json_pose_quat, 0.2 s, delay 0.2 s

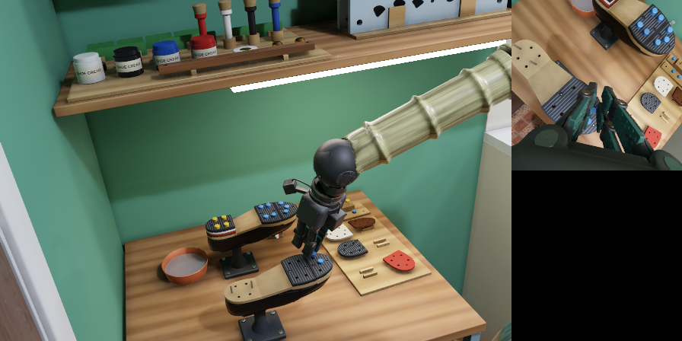R 569 187 181, 33 17 -93, 47 -88 0, 11. Base. Camera -200 464 792, 86 -20 -46, -28 -96 -10
{"arm": {"position": [0.569, 0.187, 0.181], "rotation": [0.045, -0.954, -0.236, -0.182], "gripper": 0.011}, "base": [0.000, 0.000, 0.000]}

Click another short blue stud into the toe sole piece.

{"arm": {"position": [0.569, 0.187, 0.179], "gripper": 0.000}}
